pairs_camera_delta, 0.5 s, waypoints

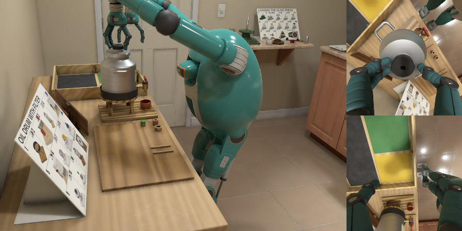R -232 -414 1853, -4 90 43, 97 -6 22, 108, tips 0 -63 145, 12 62 147, -12 62 146. L -242 -308 1488, -2 91 42, 89 21 -40, 56, tips 0 37 145, 12 -36 147, -12 -35 147. Base. Camera 683, 4 -91 -42

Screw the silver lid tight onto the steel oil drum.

R: position x=+0 y=+0 z=+0 grip=+1 thumb thumb_x=+0 thumb_y=+0 thumb_z=+0 index index_x=+0 index_y=+1 index_z=+0 middle middle_x=+0 middle_y=+1 middle_z=+0 | L: position x=+1 y=+0 z=+1 rotation rx=+0.6 ry=-33.1 rz=-15.3 grip=+1 thumb thumb_x=+0 thumb_y=+0 thumb_z=+0 index index_x=+0 index_y=+0 index_z=+0 middle middle_x=+0 middle_y=+0 middle_z=+0
